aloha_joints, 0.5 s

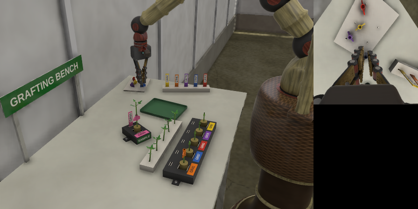R joints -15 43 21 64 0 53 39, 739 185 56, 0 0 -100, -41 -91 0, 9. Torso joints 247. Base. Camera -208 1210 669, 56 -68 -48, -77 -63 -1
[-0.254, 0.744, 0.364, 1.111, 0.001, 0.917, 0.676, 0.07, 0.247, 0.000, 0.000, 0.000]

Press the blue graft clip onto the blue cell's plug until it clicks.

[-0.371, 0.531, 0.434, 1.320, -0.002, 0.850, 0.670, 0.05, 0.247, 0.000, 0.000, 0.000]
